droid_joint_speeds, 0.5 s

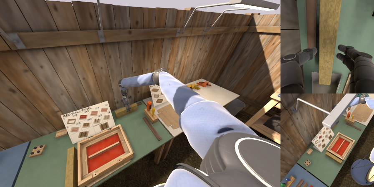R joints 83 26 -112 60 -64 6 -56, 939 -280 94, 0 0 -100, -100 -5 0, 63, tips 0 -44 176, 15 42 178, -15 42 178. Torso joints 905. Base. Camera 137 -47 935, 71 -37 -60, -47 -88 0

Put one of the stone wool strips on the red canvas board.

[0.00, 0.00, 0.00, 0.00, 0.00, 0.00, 0.00, 0.63, 0.000, 0.011, 0.000, 0.000, -0.011, 0.000, 0.000, -0.011, 0.000, 0.000, 0.000, 0.000, 0.000]
